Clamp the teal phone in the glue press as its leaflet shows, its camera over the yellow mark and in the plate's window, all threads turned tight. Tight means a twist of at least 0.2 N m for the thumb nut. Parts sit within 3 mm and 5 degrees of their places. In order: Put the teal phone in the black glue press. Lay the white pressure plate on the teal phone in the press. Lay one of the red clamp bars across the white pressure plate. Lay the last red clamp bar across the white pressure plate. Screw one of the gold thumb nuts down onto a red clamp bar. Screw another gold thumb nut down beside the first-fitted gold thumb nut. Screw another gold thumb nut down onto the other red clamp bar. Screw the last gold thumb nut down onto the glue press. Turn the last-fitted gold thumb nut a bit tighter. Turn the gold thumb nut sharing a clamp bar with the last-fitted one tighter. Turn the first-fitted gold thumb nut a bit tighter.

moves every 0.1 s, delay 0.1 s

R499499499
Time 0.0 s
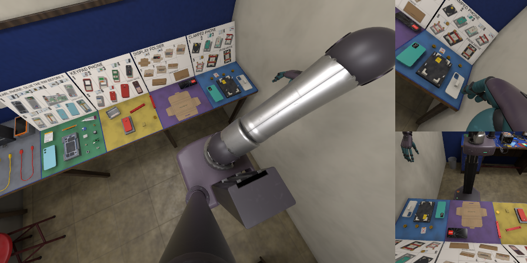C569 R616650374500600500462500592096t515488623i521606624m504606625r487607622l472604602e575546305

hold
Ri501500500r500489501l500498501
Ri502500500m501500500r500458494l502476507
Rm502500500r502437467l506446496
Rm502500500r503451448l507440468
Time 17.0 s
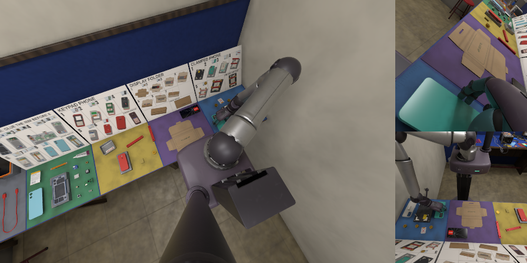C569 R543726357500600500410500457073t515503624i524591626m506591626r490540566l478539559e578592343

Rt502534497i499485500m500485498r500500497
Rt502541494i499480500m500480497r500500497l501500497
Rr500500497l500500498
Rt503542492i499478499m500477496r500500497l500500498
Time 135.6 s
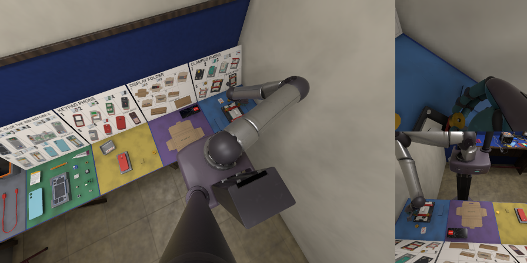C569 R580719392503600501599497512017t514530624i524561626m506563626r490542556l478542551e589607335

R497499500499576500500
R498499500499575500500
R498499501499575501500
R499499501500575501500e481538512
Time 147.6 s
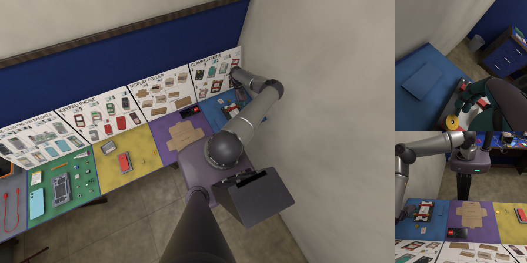C569 R580715392502600497557497418038t515520624i524573625m507574625r490540566l479539560e582618342

R499499499500449500500
R499499498500447499500
R499499498500454499500e513478487
R499500497500464500500
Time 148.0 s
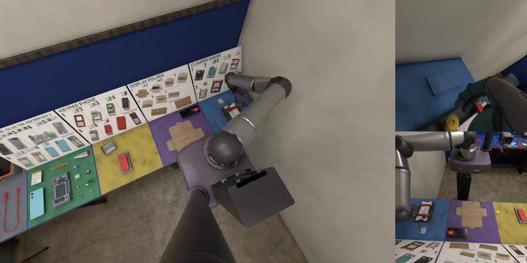C569 R580715392504600499593496462038t515520624i524573625m507574625r490540566l479539560e585609339

R499504498500479500500
R499508498500490500500
R499511499
R499511499
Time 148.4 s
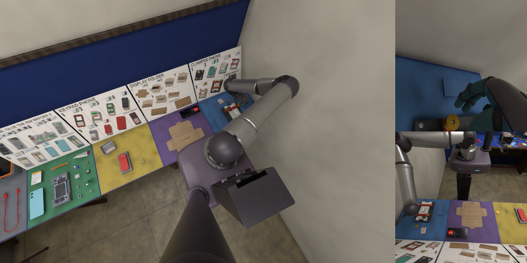C569 R580717392504600499599496487038t515520624i524573625m507574625r490540566l479539560e586609338

R500509499
R500506499t500506500i500495500m500494500
Rt500512500i500489500m500488500
Rt500511500i500488500m500488500
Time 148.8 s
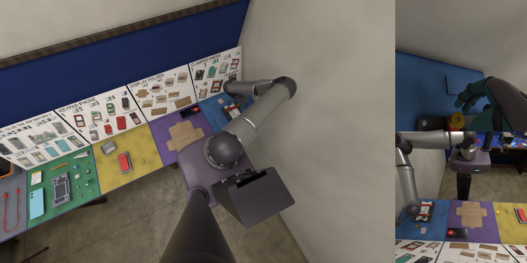C569 R580720392504600499599496487031t515524624i524570625m507570625r490540566l479539560e586611338

Rt500505500i500495500m500496500
Rt501507498i499498499m499498498r500500499l500501499
Rt502518494i498493497m499493496r500500497l500500497
Rt503528489i498487495m499488494l501500497
Rt503526489r500500497l501501497
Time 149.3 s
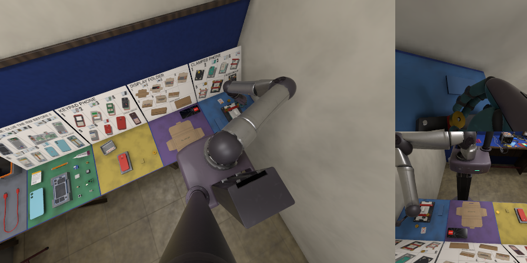C569 R580720392504600499599496487017t515531624i524564625m506563624r490540564l479539558e586611339

R500499499t503526489i498485495m500487495r500500497l501501497
Rr500500497
Rr500500497l500500498
R500499499500502500500t504526490r500501497l500500498
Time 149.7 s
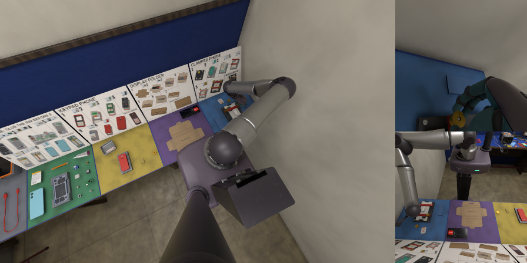C569 R580720392504600499599496487016t515532624i524563625m507563624r490540560l479540554e586611339

R500499499500507500500
R500499499500514500500r500501498l500501498
R499499499500521500500
R499499499501526500500
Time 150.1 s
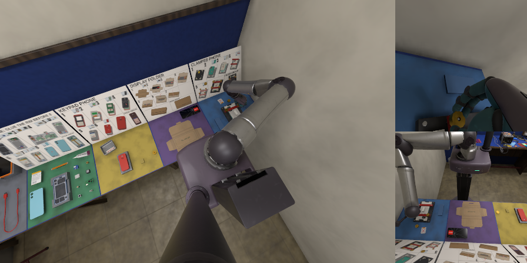C569 R580720392504600499597496477016t513531624i525563625m507563625r490541557l479541552e585612340

R499499498500529500500t506527489r500501499l500501499
R499499498500527500500
R499499498500523500500t510527490i497488496m498485494r499501499
R499499498500516500500t512527490r499501499
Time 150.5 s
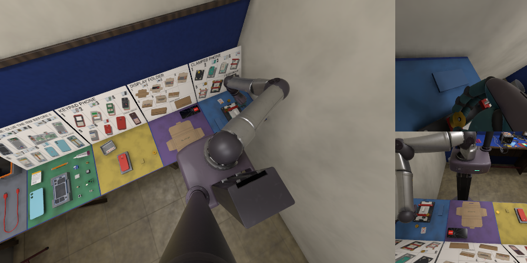C569 R580720392503600498586496449016t509532623i525561625m507564625r490542556l478542551e582617342

hold
R499499498
Rt512527489i496487495m500487494r500501500
hold
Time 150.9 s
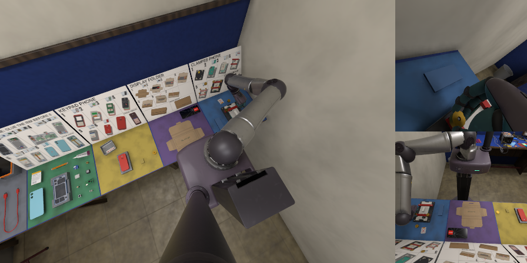C569 R580720392503600498580496440015t513532624i525562625m505562625r490542556l478542551e582618342

hold
Rt503514496i498493498m500493497
Rt499500500i501500500m500499500r500499500
Rt499498500i501502500m500502500
R499499498t499496500i500504500m500504500
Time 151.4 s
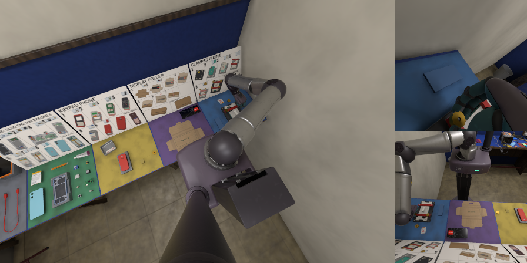C569 R580720392503600498580496440019t515530624i525564625m505564625r490542556l478542551e582618342

R499496498t500491500i500509500m500510500r500499502l500499501
R499493500500499500500t500491500i499509500m501508500l501497503
R495487504500496500500t501495500i499505500r500499506l500499504
R490483509500491500500t500498500i499502500m501502500r500499504l500499503e499490501
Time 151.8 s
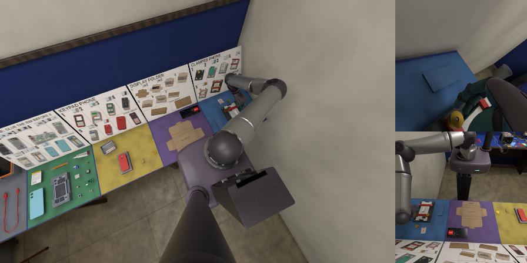C569 R579718393503600498581496442037t515521624i524573625m506573625r490541561l478540554e582616342

R482481517500484500500t500499500l500501504
R476484524500477500500r500500502
R471493529500473500500r500500502
R470501531500471500500r500500502l500500501
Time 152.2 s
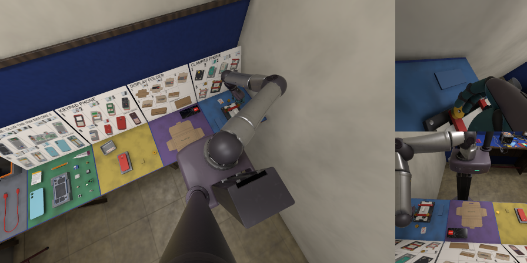C569 R572714400503600498592496461038t515521624i524573625m506573625r490540563l478540557e578613345

R473509527501475500500r500500502
R479512521501480500500r500500502
R486512513501487500500r500500502l501499501
R493509507
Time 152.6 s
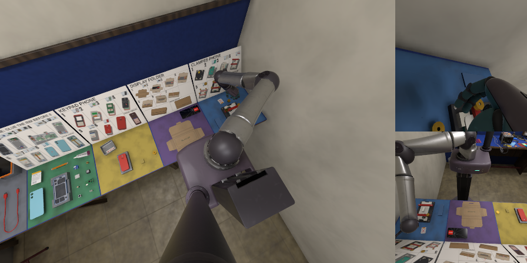C569 R565717408504600499599496485038t515521624i524573625m506573625r490540565l478540558e573614350

R497506502500497500500
Rl500500501
hold
R499499499
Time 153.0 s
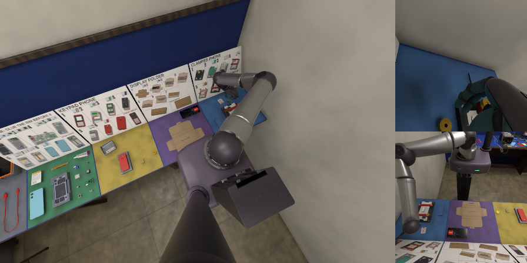C569 R564719409504600499599496488038t515521624i524573625m506573625r490540566l478540560e572615350

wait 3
R500502499
R500505499501501500500
R500511498501502500500
R500514498
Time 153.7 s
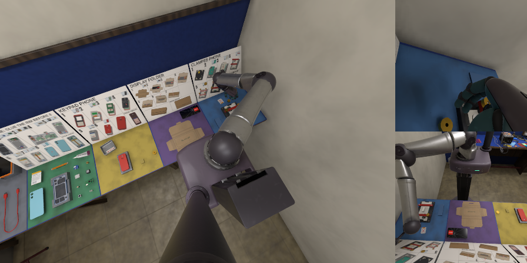C569 R564721409504600500599496487038t515521624i524573625m506573625r490540566l478540560e571616350

R500518498500502500500
R500520498500502500500e495517502
R500519498e496517501
R500515499t500505500i500494500m500494500
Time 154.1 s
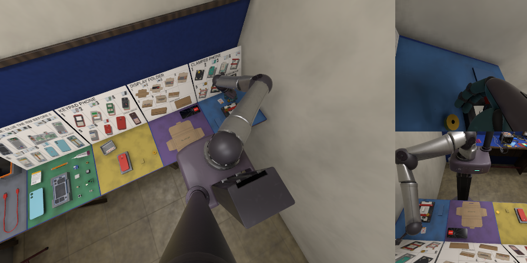C569 R564726408503600500599497484038t515521624i524573625m506573625r490540566l478540560e570620351

R500509499t500511500i500488500m500488500
R500506499t500511500i500488500m500488500
Rt500509500i500494500m500494500
Rt501501499i499499499m500498499
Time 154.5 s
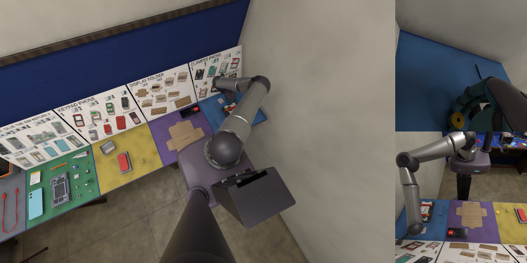C569 R564728409504600500599496484019t515529625i524563626m506563626r490540566l478540560e569622351

R499501499t501507497i499496498m500496497r500500498l501500498
Rt502514496i499493498m500493497r500500497
Rt501516495i499492498m500492497r500500497l501500497
Rr500500497
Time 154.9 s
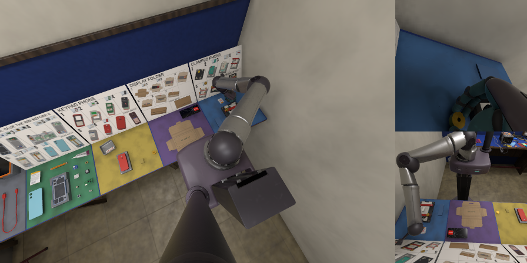C569 R564729409504600500599496484018t515530624i524562625m506563625r490540563l479540557e569622351

Ri498492498m500491497r500500497l500500498
Rr500500497l500500498
R499498499r500500497l500500498
R499495499
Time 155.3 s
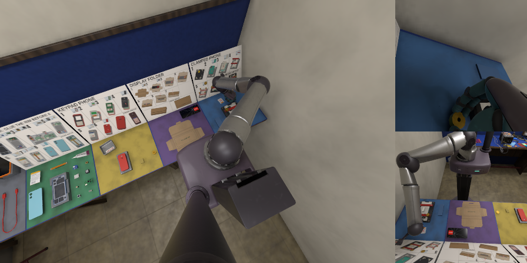C569 R564729409504600500599496484018t515530624i524562625m507563625r490540560l479540555e569622351

R499488497500499500500r500501497l500501498
R500478494t501510498i499495499m499494498l500501498
R501469488500498500500l500501498
R501462480500497500500i499495498r500501499
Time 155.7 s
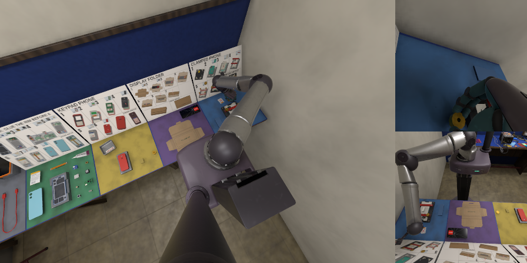C569 R564723407504600500599496485018t515529624i523562626m506563625r490541557l478541552e572617350

R501462469500495500500l500501499
R501467457500493500500e529465477
R501477445500491500500t501513496m500494497r499501499e529469474
R501486435500489500500t501515496i499494498m500493497e529474471
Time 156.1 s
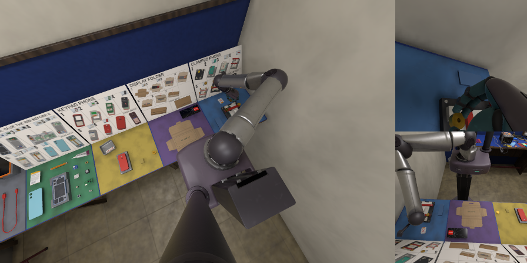C569 R564712395504600500600496493018t515529624i523562625m506563625r490542556l478542551e581605343

R501494431500488500500t501516495i499493498m500492497r500501499e527478471
R501499431499488500500e522483474
R501503436499489500500e519489477
R501505444499491500500e515494481
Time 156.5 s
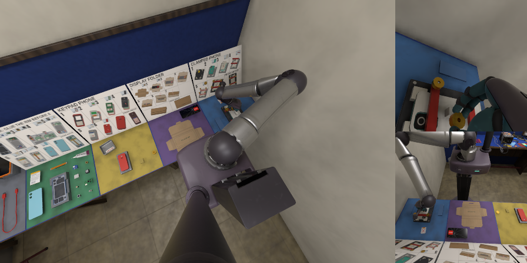C569 R565710373504600501600496507017t515530624i524562625m506563625r490543556l478542551e588598335

R500506455500493500500
R500508468500495500500
R500508479500496500500t500512496i499494498m500493497
R500507488t500510497i500495498m500494497
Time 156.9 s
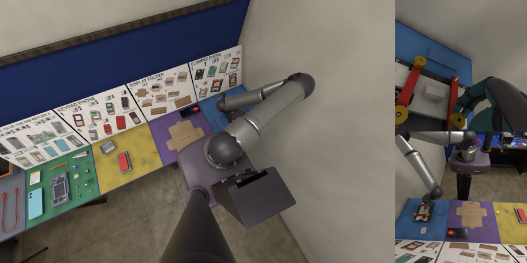C569 R565713360504600501599496514018t515530624i524562625m506563625r490543556l478542551e592598331

R500505493i500495499
Ri499496499m500494498
hold
hold
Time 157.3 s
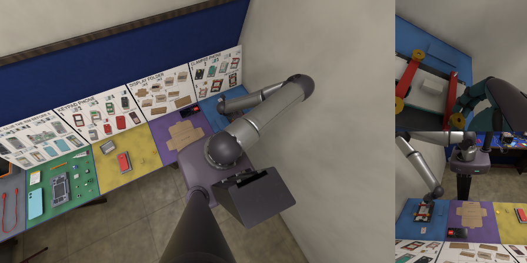C569 R565714358504600501599496515018t514529624i524562625m506563625r490543556l478542551e592599331

R500500500
R501501500
R501502500
R501503500
R500504500
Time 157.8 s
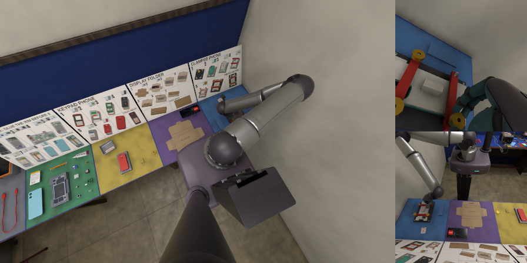C569 R566715359504600501599496515018t514529624i524562625m506563625r490543556l478542551e592600331

R500504499
R500503499
hold
hold
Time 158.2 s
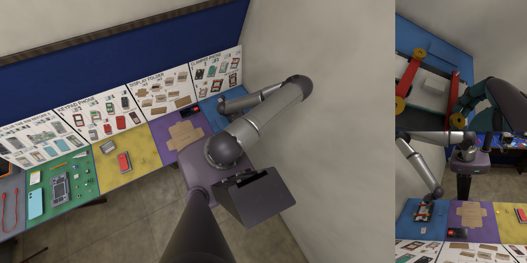C569 R566716359504600501599496515018t514529624i524562625m506563625r490543556l478542551e592601331

hold
R500501499
R499502499
R499503499
R498503499499502500500
